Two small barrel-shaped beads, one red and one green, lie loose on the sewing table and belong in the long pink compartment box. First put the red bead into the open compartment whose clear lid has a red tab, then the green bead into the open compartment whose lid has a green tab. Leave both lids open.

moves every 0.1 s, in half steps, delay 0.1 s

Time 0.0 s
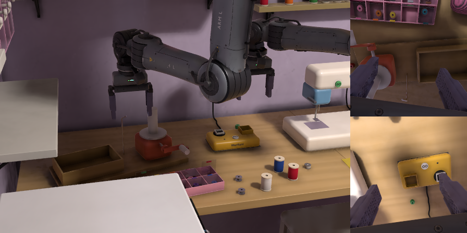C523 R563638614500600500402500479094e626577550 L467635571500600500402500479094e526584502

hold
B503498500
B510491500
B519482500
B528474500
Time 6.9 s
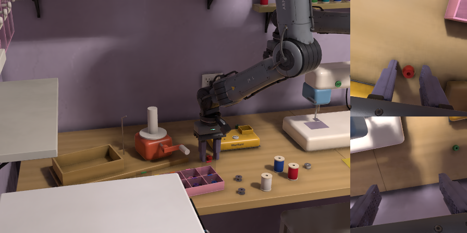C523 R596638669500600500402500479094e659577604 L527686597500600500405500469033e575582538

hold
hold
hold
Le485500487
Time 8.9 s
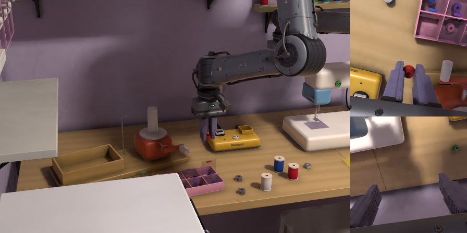C523 R596638669500600500402500479094e659577604 L523660579500600500405500469019e574574516

L483506424
L490512452
L495510476
L497504490
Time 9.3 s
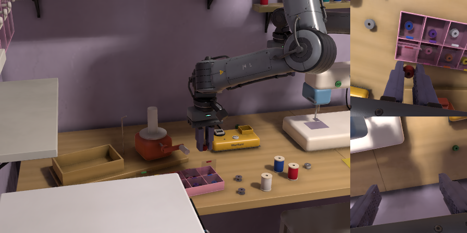C523 R596638669500600500402500479094e659577604 L520662567500600500405500469019e575572511

hold
hold
hold
L504508503
L506518504
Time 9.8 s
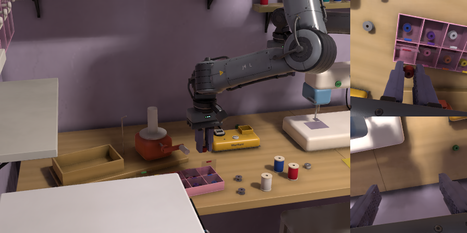C523 R596638669500600500402500479094e659577604 L520663567500600500405500469019e575571510

L506534504
L506550504502498499500
L504558503
L503558501
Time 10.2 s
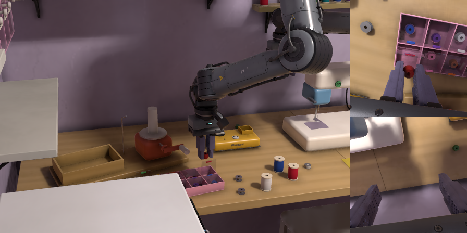C523 R596638669500600500402500479094e659577604 L522673567500600500405500468019e570572510

L500546500
L500534500
L500528500
L500524500
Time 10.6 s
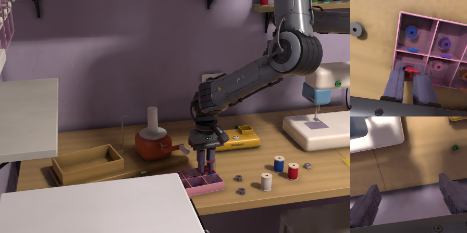C523 R596638669500600500402500479094e659577604 L522681567500600501405500468019e566573512

L500520500
L500516500500500500510
L500510500500500500504
L500502500
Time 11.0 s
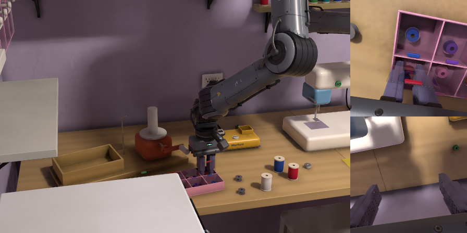C523 R596638669500600500402500479094e659577604 L521685567500600501405500468019e564574513

hold
hold
hold
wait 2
L500488500
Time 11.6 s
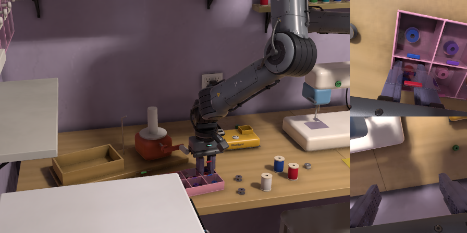C523 R596638669500600500402500479094e659577604 L521685567500600501405500468023e564574513

L500474500
L499454498
L501434502500500500519
L506420517
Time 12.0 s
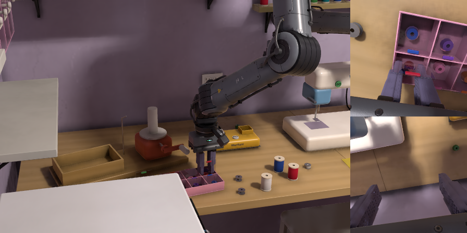C523 R596638669500600500402500479094e659577604 L521677567500600501405500468023e568572510

L513418536
L525440564
L533468586
L537488598
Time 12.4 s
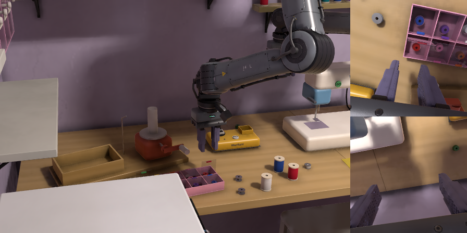C523 R596638669500600500402500479094e659577604 L527662580500600501405500468042e574574514

L538498600
L538500600
L540500599
L540500599500498500500
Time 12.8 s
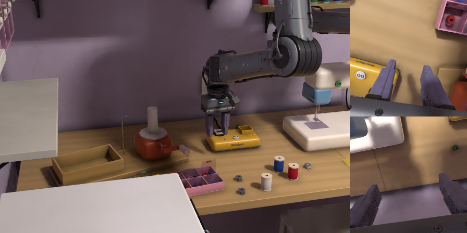C523 R596638669500600500402500479094e659577604 L534662599500600501405500468042e566579523

L537498598
L537498598500500500500
L539500597
L539500597
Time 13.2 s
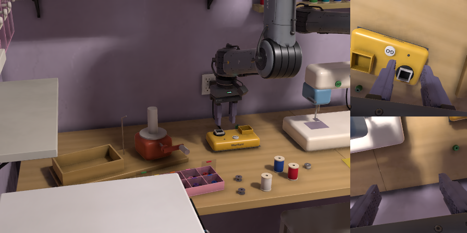C523 R596638669500600500402500479094e659577604 L543662621500600500405500468042e560583538

L538500600500500500500
L538500600
L539504597
L537522589
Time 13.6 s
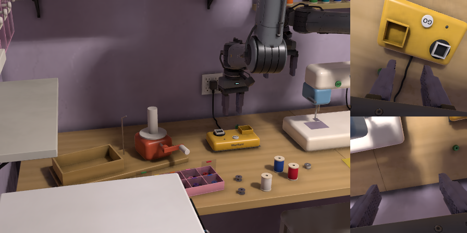C523 R596638669500600500402500479094e659577604 L552662643500600500405500467042e558584558

L533542580
L523560560
L513568536
L506556513
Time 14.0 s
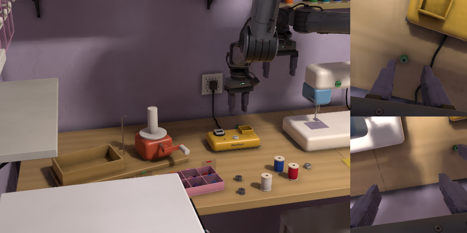C523 R596638669500600500402500479094e659577604 L558674659500600500405500467042e557581577

L501536502
L500518500
hold
L502500499
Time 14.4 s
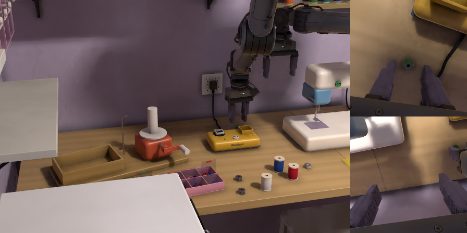C523 R596638669500600500402500479094e659577604 L558679659500600500405500467042e557580581

hold
hold
hold
L498506501
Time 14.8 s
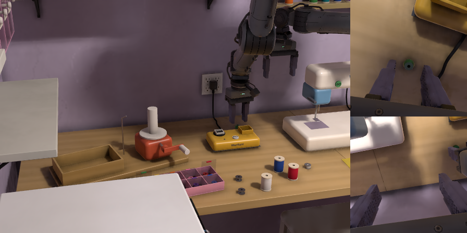C523 R596638669500600500402500479094e659577604 L558679659500600500405500467042e557580580

L498514501
L500520500
L500522500
L500520500
